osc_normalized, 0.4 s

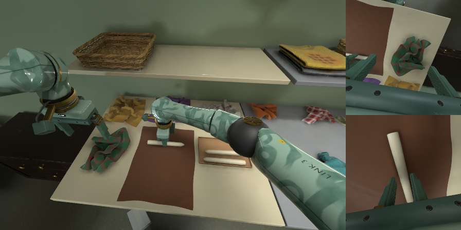R 493 80 858, 0 0 -100, 100 1 0, 30. L 361 297 1065, 1 0 -100, 1 100 0, 110. Base. Head 6 46. Camera 136 8 1406, 69 7 -72, 10 -100 0

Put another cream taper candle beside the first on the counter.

[-0.012, -0.094, 0.113, 0.000, 0.000, 0.000, 0.46, 0.000, 0.000, 0.000, 0.000, 0.000, 0.000, -1.00, 0.000, 0.000, 0.000, 0.000, 0.000]
